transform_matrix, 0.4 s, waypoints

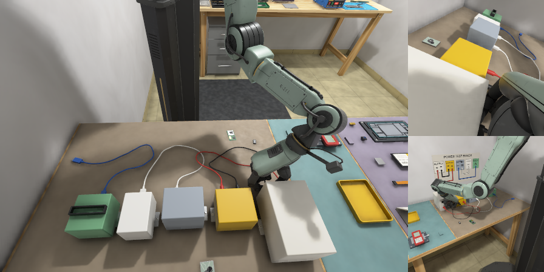R 489 -351 24, 23 -12 -97, -85 -51 -14, 0, tips 20 42 128, 25 66 131, 8 55 75, -13 52 66. Base. Camera 453 -672 564, -33 56 -76, 84 54 3
matrix: 0.473 -0.851 0.228 0.489 -0.854 -0.506 -0.118 -0.351 0.216 -0.139 -0.966 0.024; gripper: 0.000; thumb: 0.020 0.042 0.128; index: 0.025 0.066 0.131; middle: 0.008 0.055 0.075; ring: -0.013 0.052 0.066
base: 0.000 0.000 0.000

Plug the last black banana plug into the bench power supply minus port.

matrix: 0.473 -0.851 0.228 0.488 -0.854 -0.507 -0.118 -0.349 0.216 -0.139 -0.967 0.024; thumb: 0.024 0.060 0.119; index: 0.029 0.049 0.120; middle: 0.008 0.055 0.076; ring: -0.013 0.052 0.067
